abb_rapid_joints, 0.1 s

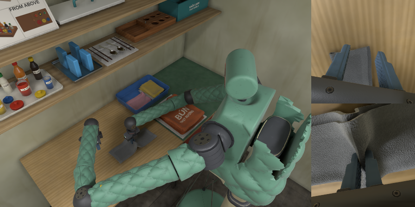R joints 47 15 -75 93 49 -92 81, 661 116 50, 0 0 -100, -16 -99 0, 9. L joints 64 55 -81 100 73 -80 -74, 761 340 172, 0 -1 -100, 87 -49 0, 42. Torso joints 872. Base. Camera -72 810 1440, 43 -57 -71, -80 -60 0
T_ROB_R: MoveAbsJ [46.8,15.4,-75.1,93.2,48.6,-92.4,80.5], vmax, fine, tool0;
T_ROB_R: g_MoveTo 8.6;
T_ROB_L: MoveAbsJ [64.1,54.8,-80.6,100.2,73.1,-80.4,-74.1], vmax, fine, tool0;
T_ROB_L: g_MoveTo 41.8;
Set_torso [872.0];
Set_base [0.0,0.0,0.0];

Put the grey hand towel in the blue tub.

T_ROB_R: MoveAbsJ [47.8,15.6,-74.3,95.1,49.9,-94.5,81.4], vmax, fine, tool0;
T_ROB_R: g_MoveTo 4.3;
